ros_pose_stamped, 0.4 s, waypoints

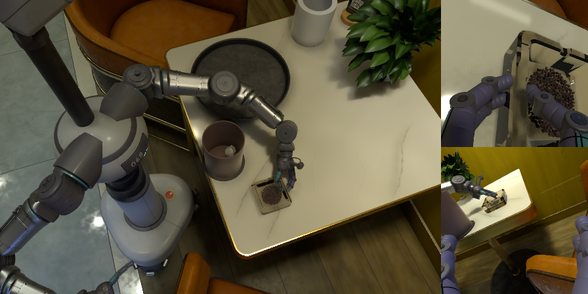R 274 -281 859, 68 73 -7, 66 -65 -38, 83, tips 0 -50 96, 8 49 97, -8 49 97. L 510 148 781, 35 -70 -63, -66 -66 36, 8, tips 0 12 96, 8 -5 97, -8 -9 96. Camera 522 -291 1855, -21 40 -89, 90 45 -1
right_pose: {position: {x: 0.2736, y: -0.2806, z: 0.8593}, orientation: {x: -0.715, y: -0.156, z: -0.562, w: 0.385}}
right_gripper: {position: 0.0832}
right_thumb: {thumb_x: 0.0000, thumb_y: -0.0498, thumb_z: 0.0961}
right_index: {index_x: 0.0076, index_y: 0.0490, index_z: 0.0969}
right_middle: {middle_x: -0.0076, middle_y: 0.0490, middle_z: 0.0969}
left_pose: {position: {x: 0.5099, y: 0.1477, z: 0.7810}, orientation: {x: 0.858, y: -0.276, z: 0.303, w: 0.309}}
left_gripper: {position: 0.0080}
left_thumb: {thumb_x: 0.0000, thumb_y: 0.0122, thumb_z: 0.0956}
left_index: {index_x: 0.0076, index_y: -0.0054, index_z: 0.0966}
left_middle: {middle_x: -0.0076, middle_y: -0.0088, middle_z: 0.0962}

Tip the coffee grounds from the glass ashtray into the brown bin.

right_pose: {position: {x: 0.2732, y: -0.2807, z: 0.8595}, orientation: {x: -0.715, y: -0.156, z: -0.562, w: 0.385}}
left_pose: {position: {x: 0.5039, y: 0.1486, z: 0.8577}, orientation: {x: 0.850, y: -0.300, z: 0.288, w: 0.323}}
left_gripper: {position: 0.0000}
left_thumb: {thumb_x: 0.0000, thumb_y: -0.0178, thumb_z: 0.0716}
left_index: {index_x: 0.0076, index_y: 0.0182, index_z: 0.0801}
left_middle: {middle_x: -0.0076, middle_y: 0.0154, middle_z: 0.0807}
